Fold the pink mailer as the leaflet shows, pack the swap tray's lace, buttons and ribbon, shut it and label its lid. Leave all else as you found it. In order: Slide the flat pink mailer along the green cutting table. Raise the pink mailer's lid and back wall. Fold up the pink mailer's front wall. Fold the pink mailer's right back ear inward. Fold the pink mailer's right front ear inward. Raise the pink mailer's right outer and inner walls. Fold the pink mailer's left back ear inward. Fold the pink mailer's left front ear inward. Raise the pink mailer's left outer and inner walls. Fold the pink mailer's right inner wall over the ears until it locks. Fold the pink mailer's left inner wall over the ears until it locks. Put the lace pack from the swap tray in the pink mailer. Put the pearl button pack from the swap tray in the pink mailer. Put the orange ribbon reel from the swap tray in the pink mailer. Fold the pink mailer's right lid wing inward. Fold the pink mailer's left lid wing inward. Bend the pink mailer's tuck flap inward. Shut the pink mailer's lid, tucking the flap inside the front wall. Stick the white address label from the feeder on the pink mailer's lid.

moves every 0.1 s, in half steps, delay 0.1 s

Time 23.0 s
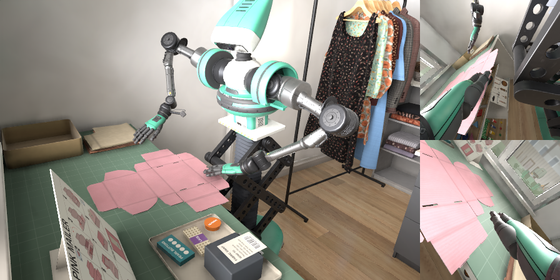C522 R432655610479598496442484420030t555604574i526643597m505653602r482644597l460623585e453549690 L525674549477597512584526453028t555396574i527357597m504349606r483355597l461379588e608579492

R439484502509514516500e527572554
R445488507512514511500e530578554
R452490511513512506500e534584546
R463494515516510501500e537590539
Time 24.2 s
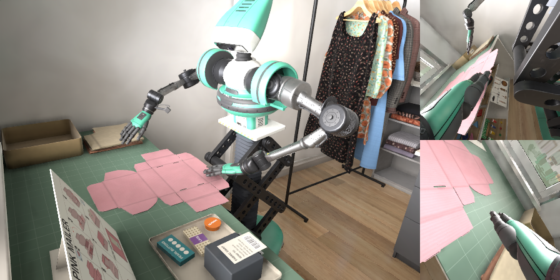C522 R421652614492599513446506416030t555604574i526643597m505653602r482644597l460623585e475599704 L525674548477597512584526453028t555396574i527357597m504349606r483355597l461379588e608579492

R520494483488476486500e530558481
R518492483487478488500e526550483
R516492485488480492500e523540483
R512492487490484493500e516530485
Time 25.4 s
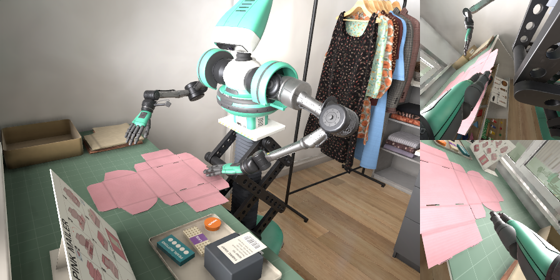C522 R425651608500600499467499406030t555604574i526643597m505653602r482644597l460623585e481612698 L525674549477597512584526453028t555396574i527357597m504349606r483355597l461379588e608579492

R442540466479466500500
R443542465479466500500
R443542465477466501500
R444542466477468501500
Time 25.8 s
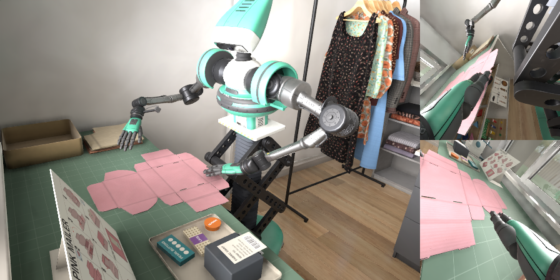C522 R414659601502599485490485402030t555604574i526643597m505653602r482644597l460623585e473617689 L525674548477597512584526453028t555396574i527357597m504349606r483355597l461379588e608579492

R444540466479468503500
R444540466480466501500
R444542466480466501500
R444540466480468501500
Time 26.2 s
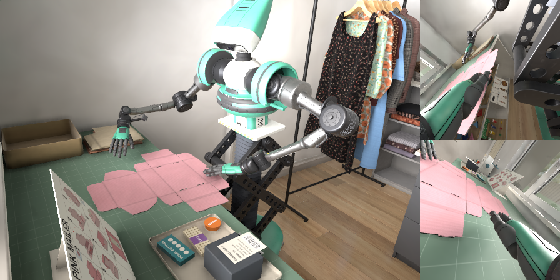C522 R404666594507596473510473404030t555604574i526643597m505653602r482644597l460623585e467621676 L525674549477597512584526453028t555396574i527357597m504349606r483355597l461379588e608579492

R447538469482472502500 L501506499
R457534470485476502500 L501512499
R479528476492484500500 L504528498
R496520478 L506540500
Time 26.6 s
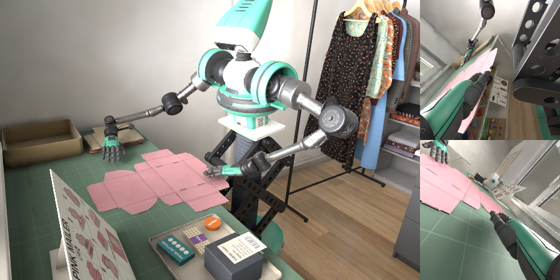C522 R395674586513592462528460413030t555604574i526643597m505653602r482644597l460623585e453617651 L525677548477597512584526453028t555396574i527357597m504349605r483355597l461379588e607581492

R509516475501500501500 L508542497
R512512465 L507532498e493520502
R517506451 L505518497m500498497
R521502438
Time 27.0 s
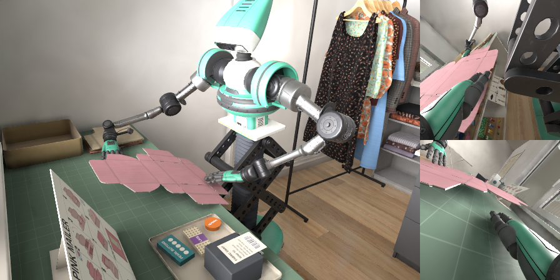C522 R397676579512592463529461413030t555604574i526643597m505653602r482644597l460623585e454618647 L526683548477596512584526453028t555396574i527357597m505349605r483355597l461379588e606586493

R523500432 Lm500497495
R521500435 Lm500497495r499500501
R512498460 Lm500497495
R503498484 Lm499497494l500498497
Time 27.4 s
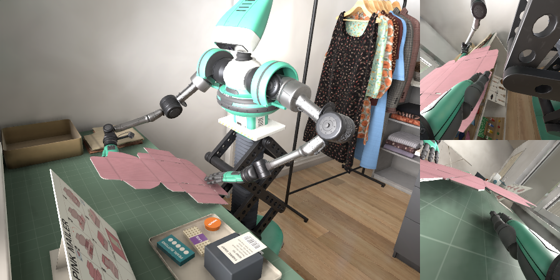C522 R401677567513592463529461412030t555604574i526643597m505653602r482644597l460623585e455619642 L527683548477597512584526453028t555396574i527357597m505348604r483354597l461379587e606586493

Lm499497494r499501501l499498497
R500500500 Lm500498497l499498496
Lm500499498
L500498500501498499500l500498497
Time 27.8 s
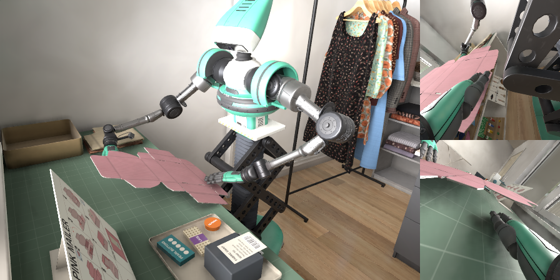C522 R401677567512592463529461412030t555604574i526643597m505653602r482644597l460623585e455619642 L527683548477597512584526453028t555396574i527357597m504348604r483355598l460379587e606586493

L496478499501496499500r499500499l500501500
L490460496500494500500r498499498
L478454488500490500500m500497497r498499497l499498497
R500502500 L468464479500484500500m500497496r499497496l499496495
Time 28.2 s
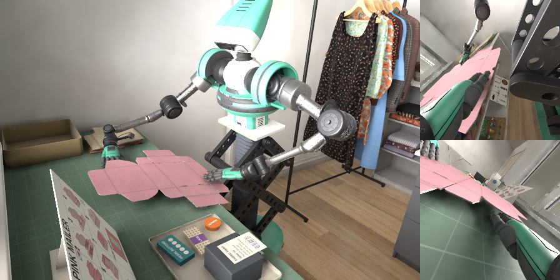C522 R401677567512592463529461412030t555604574i526643597m505653602r482644597l460623585e455619642 L524677547477597512586526456028t555396574i527357597m504348605r481357601l461381590e607582492

R499502499497500500500 L450478460500478500500m500497496
R497504497496500499500i501501500 L438490447500474500500m500499498r501497496
R497504497496500499500 L427496437500472500500m500501500
R498504496496498499500 L432498441500472500500m500501501
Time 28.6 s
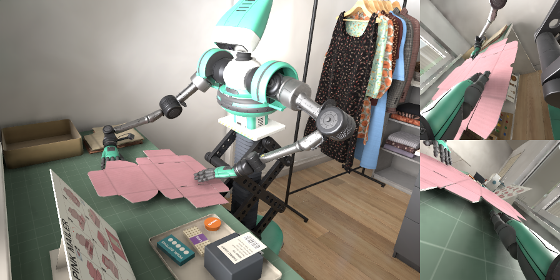C522 R401677567513591461528459413030t555604574i527644597m505653602r482644597l460623585e455619641 L515674539475597508591526469029t555396574i527357597m504346601r482357600l460379588e605582491

Ri500500499 L454512459500480500500
R499500499 L479528478
Ri500501499 L500542492500496500500r499498497
Ri499500500 L507546495
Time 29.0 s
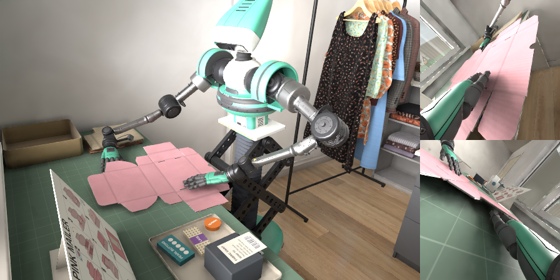C522 R400678567513591460529458414030t555604574i527644596m505653602r482644597l460623585e454617638 L506678532474596506594527479031t555396574i527356595m505345599r483355598l460379588e601588491

L510538498r499500499
Lr499502501l500498497
Ri500501499 L510524498i500503504r499504504
Lm499505506r499505504l500499497
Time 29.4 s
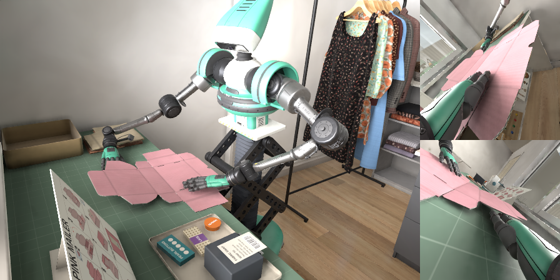C522 R401678567513591460529458414030t555604574i526643597m505653602r482644597l460623585e454617638 L506680532470595505593530480033t555396574i527353593m505343597r483353595l460378587e602591492

Ri501501499 L511522497i500504505m499506507r499505504
R502484504 L511524497499502489500i500505506r498505504l500499497
R508454512500498500500 Lm499506507r498505504l500499497
R514430521503494500500i500501499 L512526495497504489500i500505507r498505503l500499497
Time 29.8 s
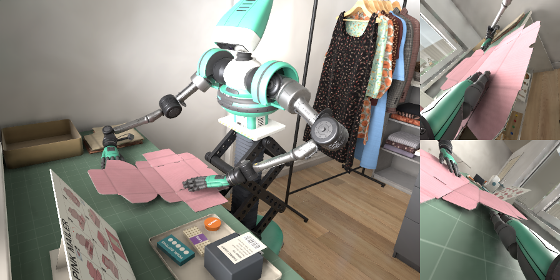C522 R401674568513591460529458414030t555604574i527643597m505653602r482644597l460623585e455619642 L506680532470595507593531481032t555396574i527354594m505343597r483353595l460378586e602591492

R517422526507492501500 L514528494495506488500i499506507m499507508r498504502l500499496
R519424530513490504500i500501498 Li499507509r498502500l501501499
R520426531519488506500i501500499 Li500508509m499508510r498501500l501500498
R524428533520486507500i501502497e490480550 Li500509510m499509511r498503502
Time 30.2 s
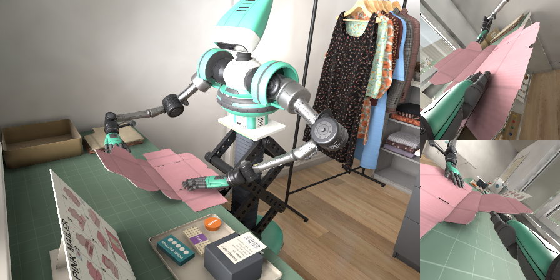C522 R405659574512594469536467413029t555604574i526642598m505653602r482644597l460623585e456620654 L506681532470595508593531480034t555396574i526353592m504342595r482352591l460377583e602591492

R529430534522486509500i501502497 Li500510511m499510512
R536438538522486509500i501502498 Lm499511513r499504504l500501502
R545446540522488509500 Lm500512514r500504505l499500502
R553454542520490507500i502502498 Li500511512m500513515r500504506l499501503
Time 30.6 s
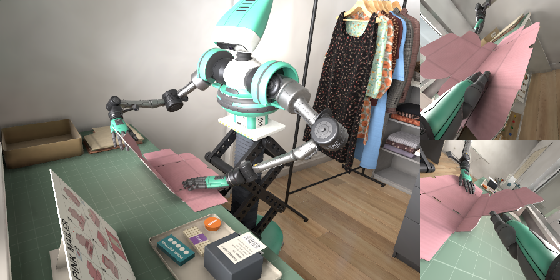C522 R412647582507599485546484412030t555604574i525643597m505653602r482644597l460623585e455616664 L506681532470595508593531480033t555396574i527353593m504342596r481353592l460377583e602591492

R559460542520490510500 Li500511512m500514516r500504506
R562470542522490509500i503501498 Li500512512m499515516r500504506
R562480542523490507500 Li500512513m499516517r500504506l500501502
R562494542523492499500i504500500 Li500512513r501504506
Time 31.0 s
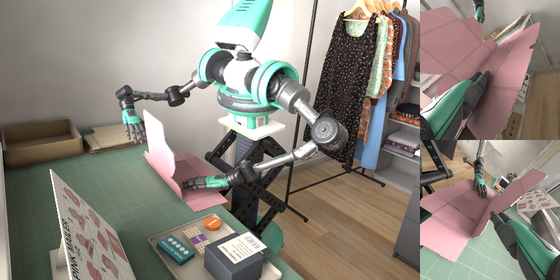C522 R424640592500600500551500414031t555604574i525645595m505653602r482644597l460623585e457612674 L506680532470595508593531480032t555396574i527355594m504343598r481353594l460377585e602591492

R563510541523494486500i504500500 L514528494m500517517r501504506
R561526536524496476500 Li500513513m500518518l501500500
R558538534524498473500i503499501 Lm499519518r501505506
R557544530522498479500 Lm499518517r501506507l500499500
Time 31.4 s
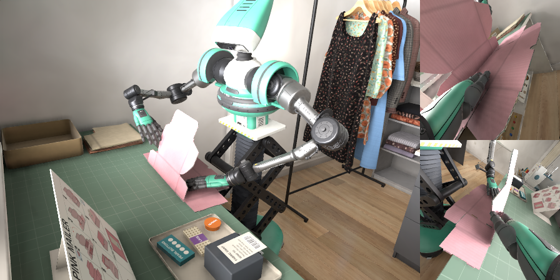C522 R437644600512598516554507416031t555604574i528645594m505653602r482644597l460623585e459612679 L506680532469595508593532481031t555396574i527356596m505344599r482354596l461378586e602591492

R557552527 Li500513512m499518517r501506507
R543544518505498497500 Li500513512m499519518r501506507
R523524507i500499502 Lr501506507
Ri500499502 Lm499519518
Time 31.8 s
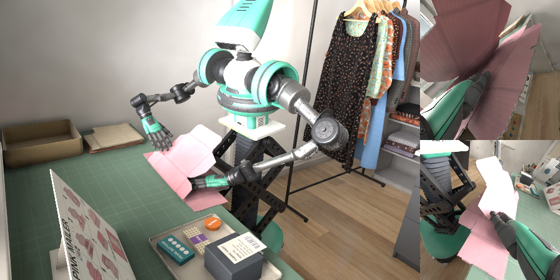C522 R446651604517596521554509417031t555604574i529644595m503653602r482644597l460623585e463612684 L505680532469595508593532481030t555396574i527357597m505345600r482355597l460377585e603591492

Ri499498502
Ri499499501
R496500496501498501500i499499501m503500500
R472480486499498504500 Lm499521519
R446456473495498509500m504501500 Lr502507507
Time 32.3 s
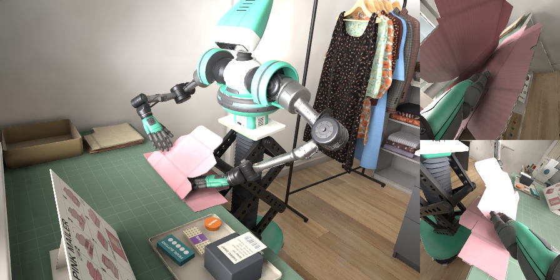C522 R445650604517597520554508416030t555604574i528643597m504653602r482644597l460623585e462612683 L506680532469595508593532481030t555396574i527356596m504345600r482354596l460377585e603591493

R429448463487500515500i499499501m502501499
R425454457478500521500m499500500 Li500513512
R424468456476502521500
R422480452474504520500t503500500 Lm498521518r501506507
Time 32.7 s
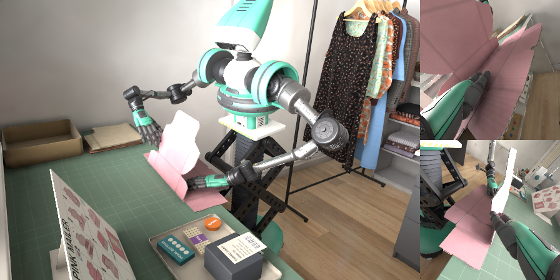C522 R431641596505600508553504415030t555604574i527643597m505654602r482644597l460623585e458612677 L505680532469595508593532481029t555396574i527357597m505346601r482355597l460377585e603591492

R422502449473508506500t498501500i500501500 Li499513512
R422520446473510494500t500501500 Lm498522518
R425538446474510487500t499500500
R430546456478510488500i500501498 Li499512512
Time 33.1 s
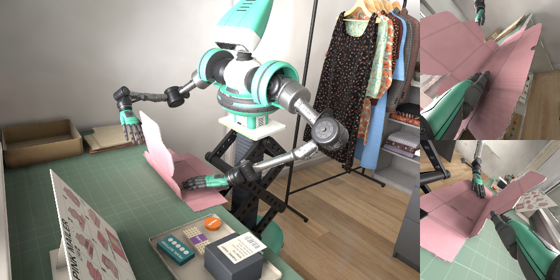C522 R416643585506599489548488413030t555604574i526644597m505654602r482644597l460623585e455615667 L505679532469595508593532481029t555396574i527357597m505347601r482355598l460377585e603591492

R434540492484508491500 Lm498522518
R440526534491506498500 L518532492m498522519
R455506565499510501500i500501498 L517516493i499512511
R474490576507514504500 L512494495i499511511r502505506
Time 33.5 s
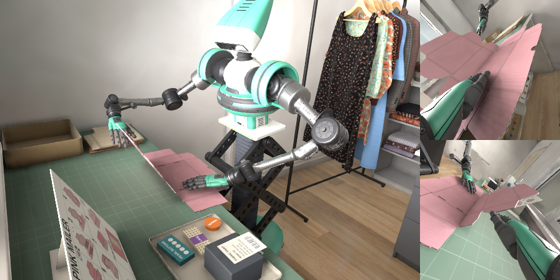C522 R405649589509598481542479412029t555604574i526642599m505654602r482644597l460623585e454614664 L505679532469595508593532481028t555396574i527358599m504348603r482356599l460377585e603591492

R496470582516522506500 L510468495r502505505
R514460583520526507500 L507446493494504489500i500506506r501501501
R536466565514526505500 L504440487498504487500i500498498m500510507r499497496
R549482541504520501500 L497444479498506487500i501491491m501496497r499495494
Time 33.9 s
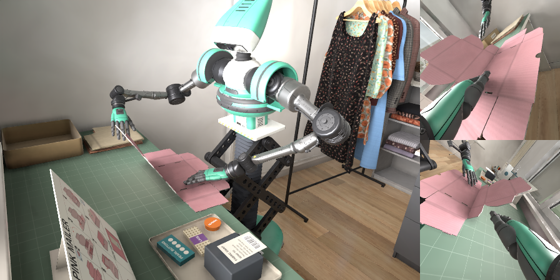C522 R406642605502600491528491404029t555604574i526641600m505654602r482644597l460623585e459610681 L505669531474596506594526477014t555396574i526366607m503367619r484359602l460377585e603582490

R552494526499518499500 L493450472497508489500i501491490m501485488r499496495
R552494523497518497500 L490450469498508490500i500494494m501482485
R554494521499518499500 L490450469498510490500i500497497m501487488
R558492522497518500500e562508542 L491448471498510490500
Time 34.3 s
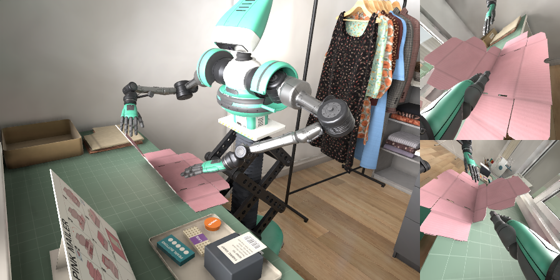C522 R417641610501599489515489402029t555604574i526641600m505654602r482644597l460623585e469609693 L504659525481598505594519472028t555396574i527357597m504348604r483355597l460377585e605575490

R559494524496518499500e570518536 L491446471497510489500i500500499
R571492529496524499500e590522535 L488434462497512489500
R584490532496528499500e611524532 L485422454496514486500
R565490526499522499500 L490438464498512490500
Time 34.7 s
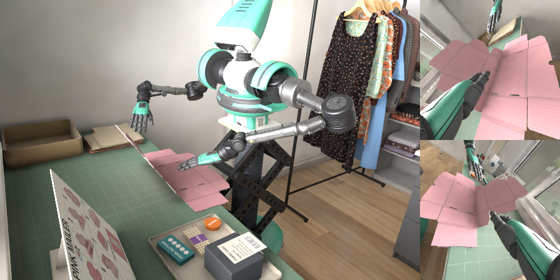C522 R430639615499599486499486401029t555604574i526641600m505654602r482644597l460623585e488613701 L502647517489599503592511463029t555396574i527357597m505346602r483355597l460377585e606572490

R532496512 L495470485500506494500
R504500501 L500496497
hold
hold
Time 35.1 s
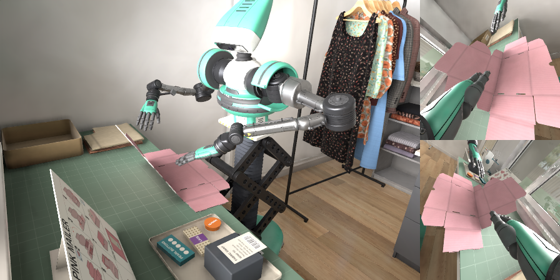C522 R434638617499599486495486401029t555604574i526641600m505654602r482644597l460623585e493614702 L502643515492600503592509461029t555396574i527357597m505346602r483355597l460377585e606572490

R501500501
hold
hold
hold
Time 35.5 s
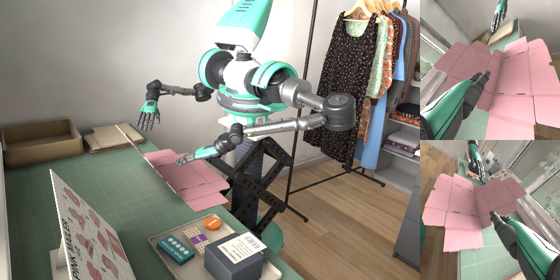C522 R435638617499599486495486401029t555604574i526641600m505654602r482644597l460623585e493614702 L502643515492600504592509461029t555396574i527357597m505346602r483355597l460377585e606572490

hold
L501500501t507505502i499503504m500501501
Lt522527516i498510511m500510509r500504504l500501501
Lt518556535i496524521m500526518r502511511l503504505
Lt488581544i496532522m499530517r504525519l506508509
Lt442588533i497524515m499528512r504526517l509514513
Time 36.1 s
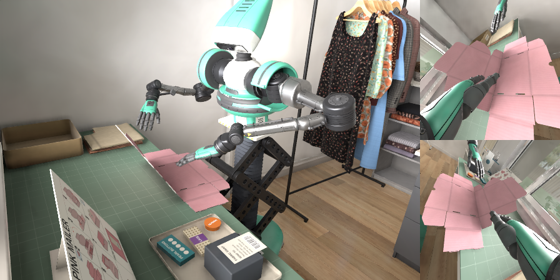C522 R435638617499599486495486401029t555604574i526641600m505654602r482644597l460623585e493614702 L502643515492600504592509461050t577435600i524374614m504366617r484363606l462380589e606572490

Lt445561514i498514507m500519506l507511509
Lt469528501m500514503r501514505
Lt489511497l502505503
Ri500500499 Lt494505498
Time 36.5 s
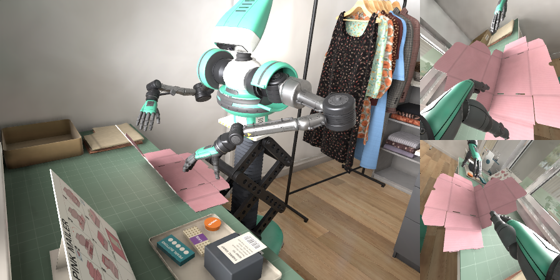C522 R435638617499599486495486401029t555604574i526641600m505654602r482644597l460623585e493614702 L502643515492600504592509461096t521508624i521394624m504392625r487390620l470395602e606572490

Rt507496503i500496504m500499502 Lt495503499
Rt522473517i498487511m500490509r501496504l501499501
Rt517444535i496477517m499474518r502489511l503496505
Rt487419544i496477515m499462519r504475519l507489511
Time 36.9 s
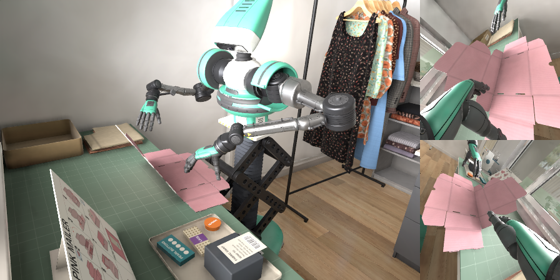C522 R435638617499599486495486401035t571588585i524629611m505646609r483642600l461622586e493614702 L502643515492600504592509461096t516512623i521394624m504394625r487393621l472399604e606572490

Rt442412531i498481509m500466512r504475516l509488512
Rt449441514r503477511l508486511
Rt465469499r501486506l505492506
Rl502496503
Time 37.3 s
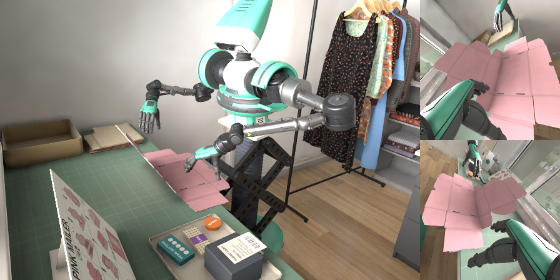C522 R435638617499599486495486401096t524495625i521606624m504608625r487612620l471607600e493614702 L502643515492600504592509461096t515512623i521394624m504394625r487393621l472399604e606572490

Rt493495498r500497501l501499501
hold
hold
hold
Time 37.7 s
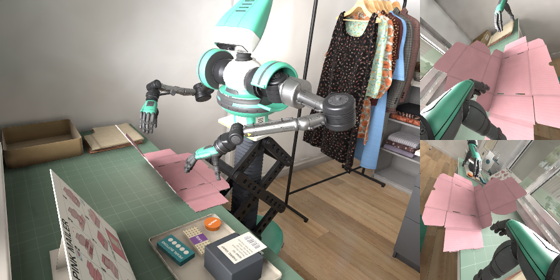C522 R435638617499599486495486401096t515487623i521606624m504607625r487607622l472605602e493614702 L502643515492600504592509461096t515512623i521394624m504394625r487393621l472399604e606572490

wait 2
B497500500
B487501499
B471502499
B456503498
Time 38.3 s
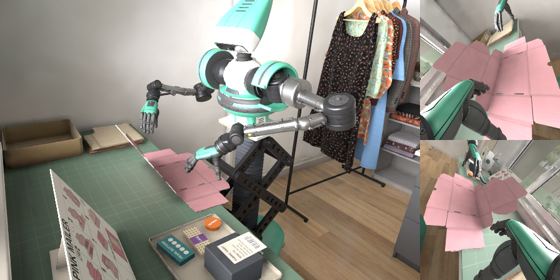C522 R438639619500599487495487401096t515487623i521606624m504607625r487607622l472605602e497614705 L505644517493600504592508461096t515512623i521394624m504394625r487393621l472399604e610572493

B445503497
B439504497
B436505497
B439505497
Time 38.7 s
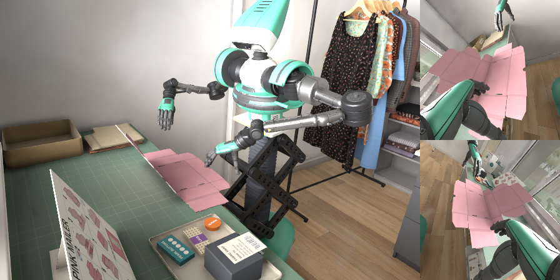C522 R457638631499599486494486401096t515487623i521606624m504607625r487607622l472605602e513614714 L523643528492600503591509460096t515512623i521394624m504394625r487393621l472399604e624572501

B445504497
R498500499 B456503498
B469502498
B485501499
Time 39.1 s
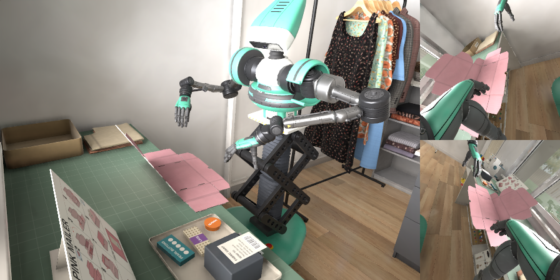C522 R475638642499599486494486401096t515487623i522606624m504607625r487607622l472605602e533614725 L541643539491600503591509459096t515512623i521394624m504394625r487393621l472399604e643572511

hold
hold
hold
hold
